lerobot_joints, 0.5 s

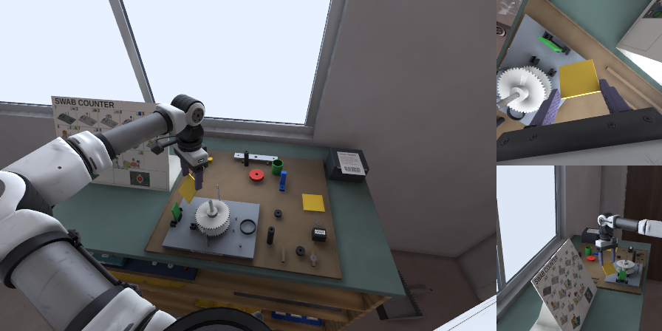R joints -46 103 92 102 80 94 13, 731 -19 113, -5 14 -99, 93 36 1, 67. Torso joints 620. Base. Head -20 43. Camera 248 -28 596, 68 -25 -69, -34 -94 0
{"j1.pos": -45.5, "j2.pos": 102.6, "j3.pos": 92.4, "j4.pos": 102.1, "j5.pos": 80.5, "j6.pos": 93.5, "j7.pos": 13.1, "grip.pos": 61, "t1.pos": 619.8, "forward.pos": 0.0, "left.pos": 0.0, "turn_left.pos": 0.0, "pan.pos": -20.0, "tilt.pos": 43.4}

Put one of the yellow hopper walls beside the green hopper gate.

{"j1.pos": -58.5, "j2.pos": 99.6, "j3.pos": 86.6, "j4.pos": 112.5, "j5.pos": 79.9, "j6.pos": 83.6, "j7.pos": -2.1, "grip.pos": 52, "t1.pos": 619.8, "forward.pos": -0.1, "left.pos": 0.0, "turn_left.pos": 0.0, "pan.pos": -20.2, "tilt.pos": 43.4}
